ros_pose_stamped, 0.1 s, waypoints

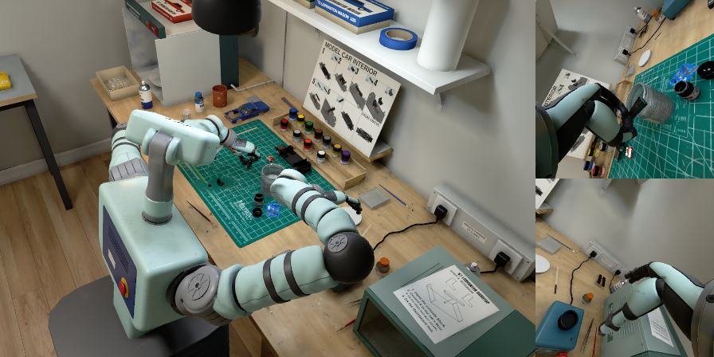R 503 -157 1063, 30 -11 -95, 89 -32 32, 81, tips 13 -10 103, 18 89 104, 3 90 105. L 523 317 910, 33 5 -94, -75 62 -23, 3, tips 14 -27 91, 15 -48 92, 5 -37 53. Base. Camera -112 -717 1889, 43 62 -66, 84 -54 3
right_pose: {position: {x: 0.5034, y: -0.1569, z: 1.0634}, orientation: {x: 0.806, y: 0.570, z: 0.094, w: 0.133}}
right_gripper: {position: 0.0806}
right_thumb: {thumb_x: 0.0126, thumb_y: -0.0104, thumb_z: 0.1033}
right_index: {index_x: 0.0178, index_y: 0.0890, index_z: 0.1043}
right_middle: {middle_x: 0.0034, middle_y: 0.0896, middle_z: 0.1053}
left_pose: {position: {x: 0.5227, y: 0.3174, z: 0.9100}, orientation: {x: -0.430, y: 0.887, z: -0.051, w: 0.161}}
left_gripper: {position: 0.0034}
left_thumb: {thumb_x: 0.0144, thumb_y: -0.0267, thumb_z: 0.0910}
left_index: {index_x: 0.0152, index_y: -0.0481, index_z: 0.0924}
left_middle: {middle_x: 0.0050, middle_y: -0.0373, middle_z: 0.0532}
base: {forward: 0.0000, left: 0.0000, turn_left: 0.000}

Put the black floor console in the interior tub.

right_pose: {position: {x: 0.5035, y: -0.1572, z: 1.0631}, orientation: {x: 0.802, y: 0.574, z: 0.098, w: 0.134}}
right_thumb: {thumb_x: 0.0126, thumb_y: -0.0103, thumb_z: 0.1033}
left_pose: {position: {x: 0.5438, y: 0.3220, z: 0.9133}, orientation: {x: -0.527, y: 0.831, z: -0.071, w: 0.161}}
left_gripper: {position: 0.0009}
left_thumb: {thumb_x: 0.0154, thumb_y: -0.0346, thumb_z: 0.0877}
left_index: {index_x: 0.0165, index_y: -0.0411, index_z: 0.0884}
left_middle: {middle_x: 0.0050, middle_y: -0.0373, middle_z: 0.0531}
base: {forward: 0.0000, left: 0.0002, turn_left: 0.000}
